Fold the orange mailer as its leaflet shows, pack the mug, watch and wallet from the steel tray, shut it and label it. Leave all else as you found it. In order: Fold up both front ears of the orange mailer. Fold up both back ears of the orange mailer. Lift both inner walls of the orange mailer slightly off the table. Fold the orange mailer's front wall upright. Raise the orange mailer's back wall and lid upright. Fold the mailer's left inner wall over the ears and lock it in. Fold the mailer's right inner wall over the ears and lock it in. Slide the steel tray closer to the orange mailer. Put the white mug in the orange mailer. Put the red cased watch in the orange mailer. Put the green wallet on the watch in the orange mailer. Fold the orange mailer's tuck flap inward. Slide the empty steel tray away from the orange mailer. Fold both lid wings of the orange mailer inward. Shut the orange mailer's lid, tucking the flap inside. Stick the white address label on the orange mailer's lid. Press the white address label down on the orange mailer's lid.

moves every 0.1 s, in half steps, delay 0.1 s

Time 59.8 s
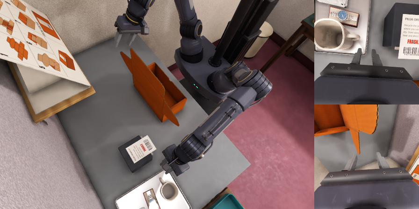C564 R468650396458590487427458447058e526615473 L518707274466591479447500585030e594633339

R502498504
hold
R502498501
L501508503
L501526503
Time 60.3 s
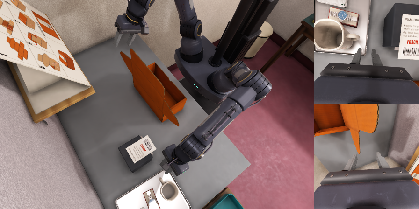C564 R468650396458590487427458447058e527615473 L518707274466591479447500585030e594633338

L502540501
L502544501
L502532501
hold
L503502502
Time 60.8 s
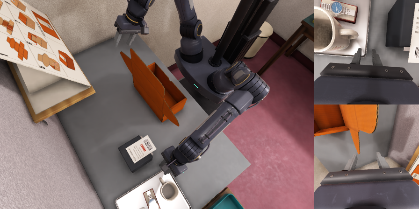C564 R467650396458590487427458447058e527615473 L518717274466592479447500585030e593636337

hold
L502498501500500500470
hold
hold
hold
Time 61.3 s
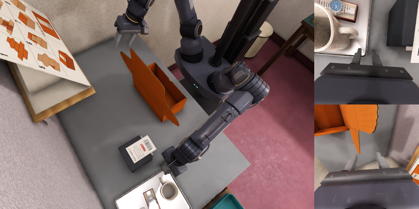C564 R467650396458590487427458447058e527615473 L519717274466592479447500585018e593636337

hold
hold
L512498511
L536498529
L554498541
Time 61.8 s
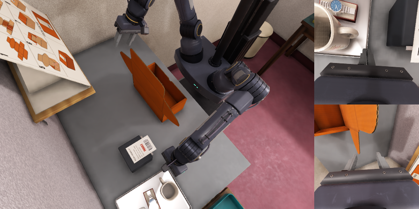C564 R467650396458590487427458447058e527615473 L520717276466591479448500585003e596633338

L562498544
L560498543
L557498544501500498500
L559498545
L559498542
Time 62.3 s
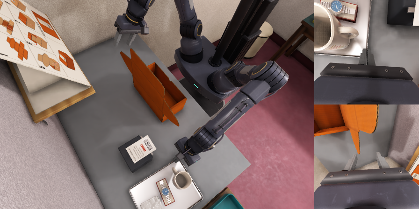C564 R468650396458590487427458447058e526615473 L536717287465591478448500585003e608623346

L560498543
L557498544
L557498544
L556498542
L557498544
